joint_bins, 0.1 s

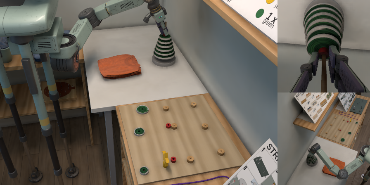R joints -78 97 67 91 93 92 153, 757 301 996, 40 9 -91, -22 98 0, 19. Torso joints 598. Base. Camera 450 -1233 1728, 8 80 -60, 99 -10 0

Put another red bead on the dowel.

128 128 128 128 128 128 128 71 128 128 128 128
